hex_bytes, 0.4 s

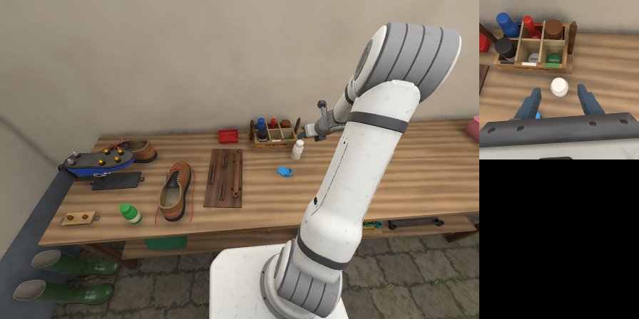R 301 585 631, -13 83 55, 97 0 23, 61. Base. Head -5 50. Camera 761, 0 77 64, 100 0 0

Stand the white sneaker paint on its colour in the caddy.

75E7E7AAD800800800901800800800800800
